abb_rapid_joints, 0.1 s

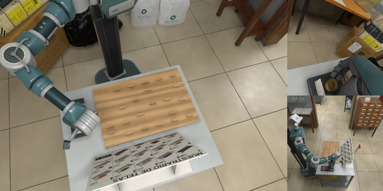R joints 86 62 -104 85 -93 109 -3, 439 -421 81, 0 -2 -100, -90 -44 1, 34, tips 15 22 124, 24 71 125, 6 72 126, -10 41 63, -21 40 58. Torso joints 676. Base. Camera 799 -317 946, -35 25 -90, 53 85 3
MoveAbsJ [85.6,62.0,-104.1,85.0,-93.4,109.1,-2.7], vmax, fine, tool0;
g_MoveTo 34.5;
Set_thumb [14.8,22.1,124.5];
Set_index [23.7,71.2,125.3];
Set_middle [6.0,71.9,125.5];
Set_ring [-9.8,41.2,62.9];
Set_little [-21.2,39.7,57.8];
Set_torso [675.7];
Set_base [0.0,0.0,0.0];

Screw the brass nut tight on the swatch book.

MoveAbsJ [88.3,65.1,-108.5,96.9,-107.7,105.4,-20.9], vmax, fine, tool0;
g_MoveTo 34.6;
Set_thumb [15.0,22.1,124.5];
Set_index [23.6,71.3,125.3];
Set_middle [6.0,71.8,125.6];
Set_ring [-9.8,41.8,64.6];
Set_little [-21.3,38.9,59.0];
Set_torso [677.1];
